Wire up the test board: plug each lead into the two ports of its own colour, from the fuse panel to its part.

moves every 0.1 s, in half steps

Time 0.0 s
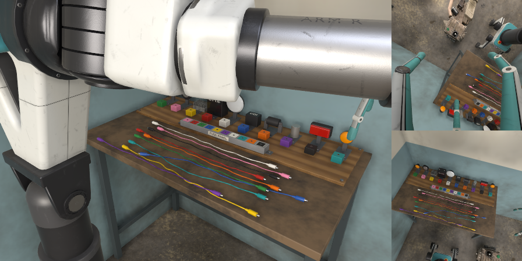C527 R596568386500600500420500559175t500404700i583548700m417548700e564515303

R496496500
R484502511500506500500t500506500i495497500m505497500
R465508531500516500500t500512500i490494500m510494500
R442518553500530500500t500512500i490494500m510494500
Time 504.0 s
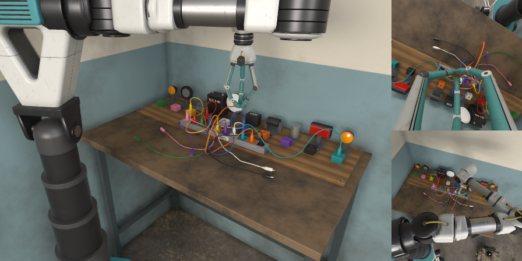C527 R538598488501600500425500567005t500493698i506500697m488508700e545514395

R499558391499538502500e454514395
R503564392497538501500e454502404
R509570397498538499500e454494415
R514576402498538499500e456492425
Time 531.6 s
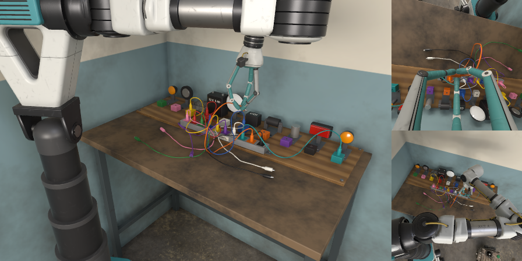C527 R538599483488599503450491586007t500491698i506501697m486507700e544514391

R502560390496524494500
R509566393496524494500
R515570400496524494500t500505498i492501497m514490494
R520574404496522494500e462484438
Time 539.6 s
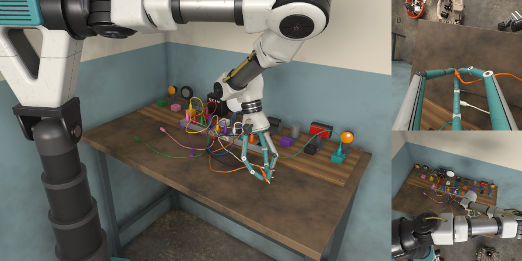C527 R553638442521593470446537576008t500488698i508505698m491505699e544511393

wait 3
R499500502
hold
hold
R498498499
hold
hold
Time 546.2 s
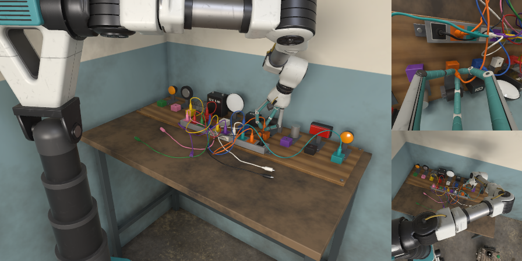C527 R569636522482591536464459584006t500490697i508505698m493507698e551520424

R499508497
R498508499
R496508498
hold
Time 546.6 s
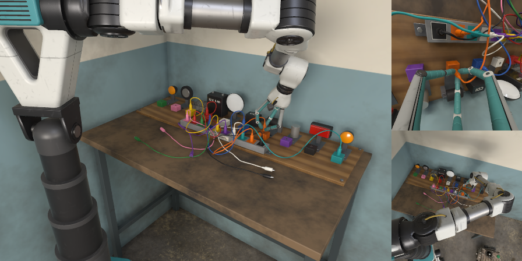C527 R569636522482591536464459584006t500490697i508505698m493507698e551520424

R495508496
hold
hold
R498510495499500506500i470482484m530480484
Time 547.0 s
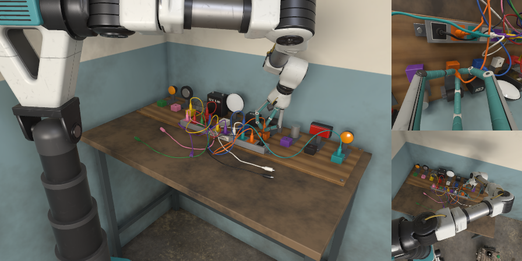C527 R569637522482591537464459584006t500490697i508505698m493507698e551520424

R501514494502500510500t500522491m530480483
R500514496502500510500
R500512496501500507500
R497510497
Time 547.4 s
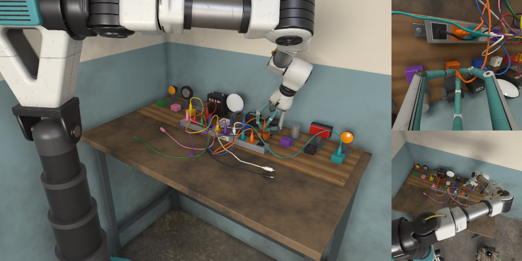C527 R569637522478590538466456583006t500491696i509505698m494508698e551520425

hold
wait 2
R495512496i468481483m530478483
R495514496
R495516496
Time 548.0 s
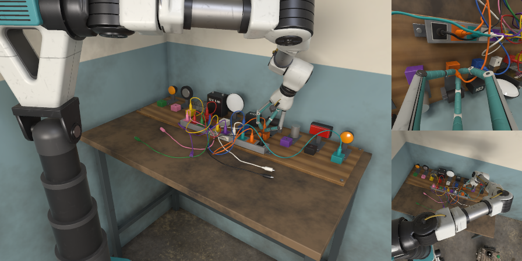C527 R569637522477590538466456583006t500491696i509505698m494508698e551521426

hold
hold
hold
R498512499493500506500
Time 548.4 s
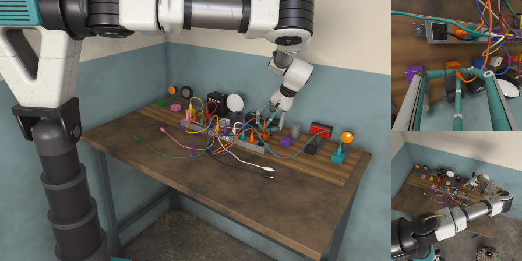C527 R569637522477590538466456583006t500492696i509506698m495509698e551521426

R502512501488500512500
R501512503
R499514502
R496516498
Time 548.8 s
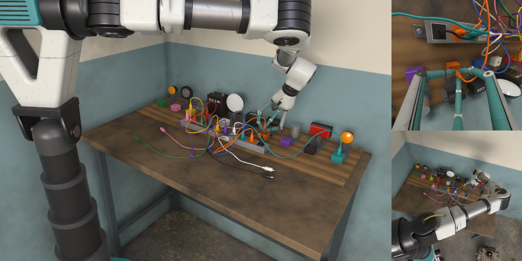C527 R570638522473590535469458585007t500492696i509505698m495509697e551522430

hold
hold
hold
R494516498t500522491i466480481m530476482
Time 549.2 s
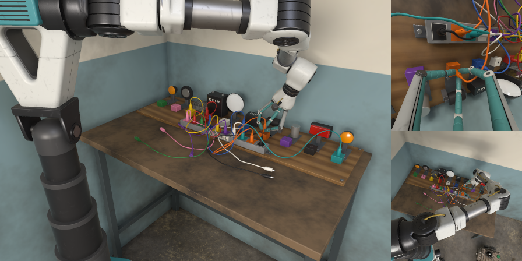C527 R570638522473590535469458585007t500492695i509506698m496509697e550522430

R494518498
Ri465480481
hold
hold
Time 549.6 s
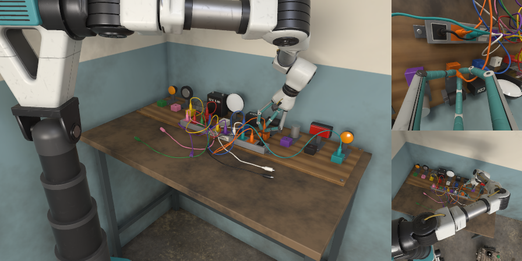C527 R570638522473590535469458585007t500493695i510506698m497511697e550522430

R496510498t500519493i467481483m527476484
R496506498t500516495i471483486m523478487
R496500500t500514496i473485487m520479489
R497496501t500513496i475486488m519480490
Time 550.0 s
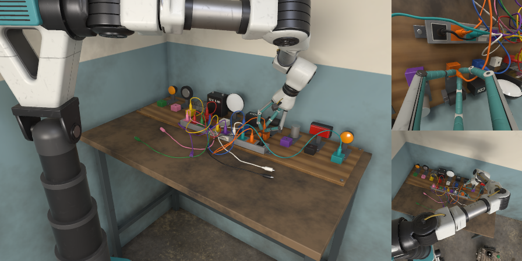C527 R570638522473590534469458585007t500492696i510505699m497510697e551522430

Rt500512496i476487489m517482490
Rt500512496i477488490m517483491
Ri478489490m516484491
Rt500512497m515484492
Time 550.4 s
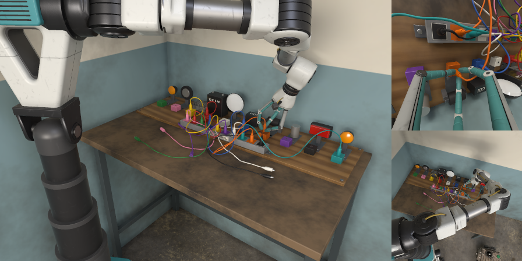C527 R570638522473590534469458585007t500491696i510505699m496509697e551522430

Rt500511497i479489491
hold
Rt500511497i480490492m514485493
R494498499t500509497i482491493m512487494
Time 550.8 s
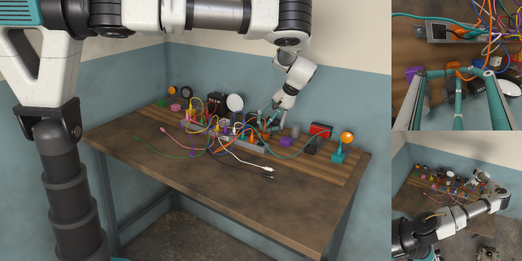C527 R570637522473590534469458585008t500490697i511504699m496509698e551522430

R492496499i483492493m511488494
Rt500506499i487495495m507490496
R494494499t500500501i496499499m499495500
Rt500496502i501503500m493498501
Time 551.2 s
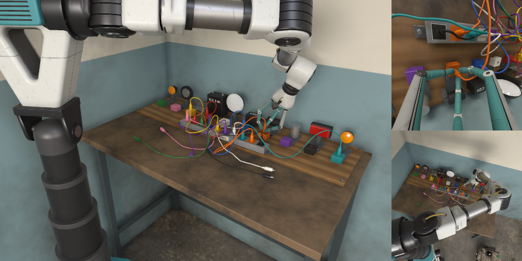C527 R569637522473590534469459585009t500488698i511505699m494508698e551521429

Rt500496502i502503501m492499502
R496496498i502503500m493499501
hold
Rm500501500
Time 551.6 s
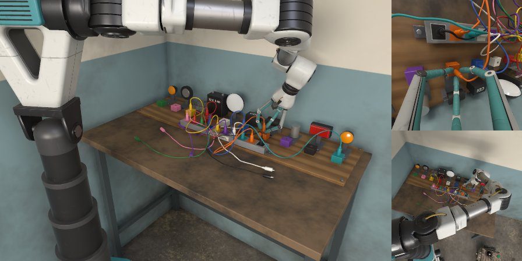C527 R569637522473590534469459585017t500485700i513508699m486507700e551521429

hold
hold
R496492500496488494500i500499500
R495490502492474488500
R494488504490464483500
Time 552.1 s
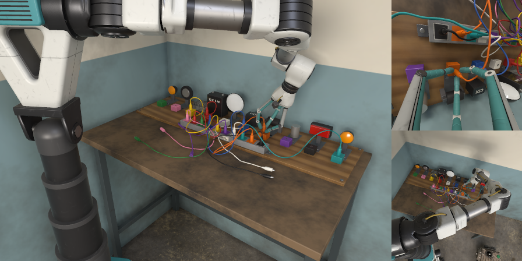C527 R569636522473592530461461584017t500485700i513507699m487508700e551521430

R493490506489460480500
R494490504490458478500
R492490503490458478500
R492490503490458478500
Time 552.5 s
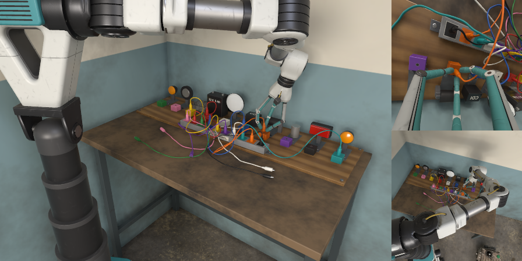C527 R569636522478596519439471574017t500485700i513507699m487508700e550522433

R491490505490458478500
R493490506488458477500
R492490503488458477500
R492490503488458477500
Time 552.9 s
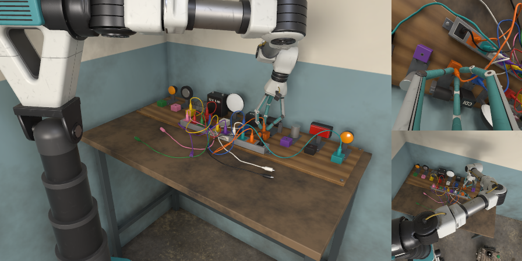C527 R569635523487599509421484559017t500485700i513507699m487508700e550522437

R492490503490460478500
R490490502490458478500
R490492502490462478500e498498525
R491494501491470485500
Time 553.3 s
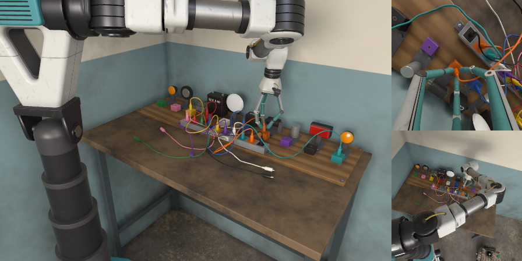C527 R568634523497600501409497541017t500485700i513507699m487508700e550523439

R496494500495484491500
hold
hold
hold
hold
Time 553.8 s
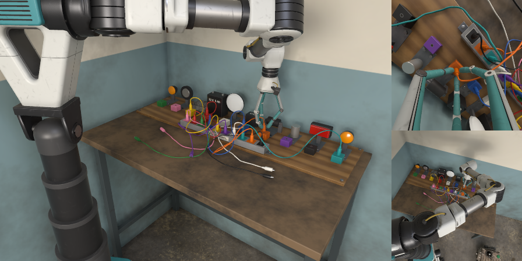C527 R569634523499600500407499537017t500485700i513507699m487508700e550522441

hold
hold
R497498497
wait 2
R497492497
R496484498
R496478498
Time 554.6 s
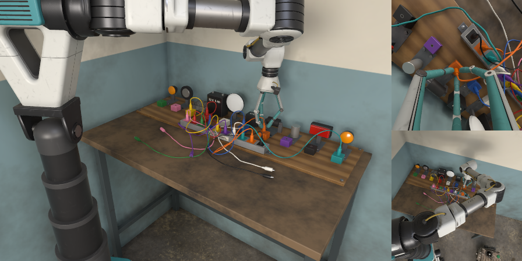C527 R568633523499600500407499537017t500485700i513507699m487508700e550522440

R496476500
hold
hold
hold
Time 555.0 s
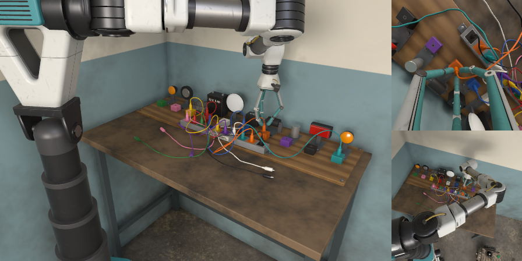C527 R568631523499600500407499537017t500485700i513507699m487508700e550521439

R496494498
hold
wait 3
Rt500506500i496498500m504497500
R496498500
